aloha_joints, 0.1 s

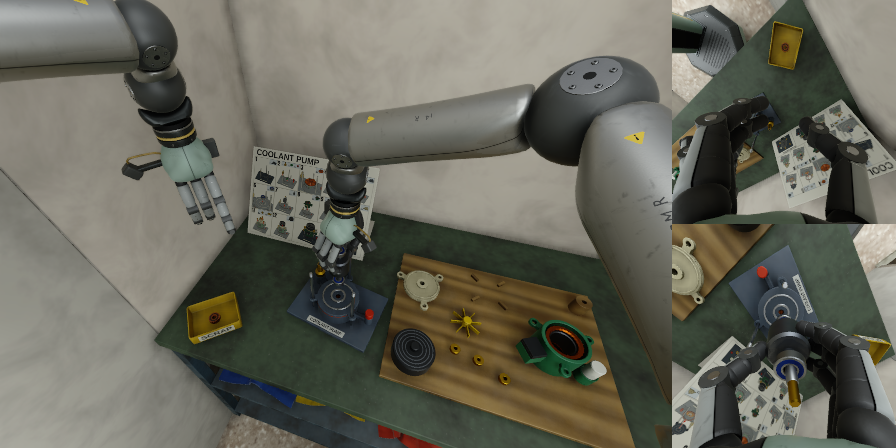R joints 107 7 -121 82 -61 23 38, 569 -19 1076, -3 4 -100, -61 79 5, 43, tips 0 -27 144, 23 22 146, 0 34 147, -23 24 146. L joints 126 32 -126 88 -75 30 -10, 589 252 1224, 0 0 -100, 87 49 0, 35, tips 0 27 145, 23 -26 146, 0 -26 146, -23 -103 129. Torso joints 893. Base. Head -1 45. Camera 140 1 1621, 70 -1 -71, -2 -100 0
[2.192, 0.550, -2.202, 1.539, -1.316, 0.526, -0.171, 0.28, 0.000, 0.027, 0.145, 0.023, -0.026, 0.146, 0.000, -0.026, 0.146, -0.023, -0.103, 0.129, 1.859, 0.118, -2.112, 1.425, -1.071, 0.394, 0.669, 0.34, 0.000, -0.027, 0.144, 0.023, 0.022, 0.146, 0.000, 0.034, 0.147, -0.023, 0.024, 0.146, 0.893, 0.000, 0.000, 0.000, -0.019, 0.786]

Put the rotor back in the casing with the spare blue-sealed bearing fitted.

[2.197, 0.553, -2.199, 1.545, -1.319, 0.527, -0.168, 0.28, 0.000, 0.027, 0.145, 0.023, -0.026, 0.146, 0.000, -0.026, 0.146, -0.023, -0.103, 0.129, 1.850, 0.114, -2.139, 1.429, -1.030, 0.381, 0.638, 0.22, 0.000, 0.008, 0.128, 0.023, 0.007, 0.140, 0.000, 0.007, 0.140, -0.023, 0.005, 0.140, 0.892, 0.000, 0.000, 0.000, -0.018, 0.787]
